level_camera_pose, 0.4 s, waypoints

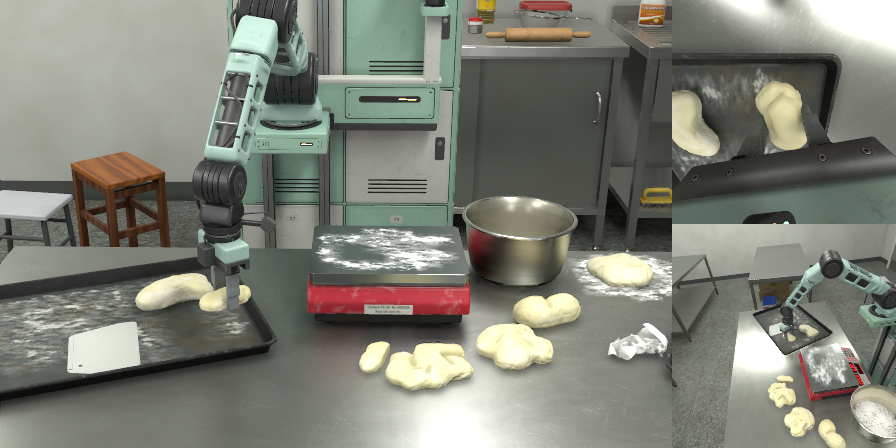R -201 774 1512, 0 100 0, 55 0 -84, 44. Camera 1661, 0 38 92, 100 0 0
R450694628500600500555500416044

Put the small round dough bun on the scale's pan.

R466678639500600501562500422043
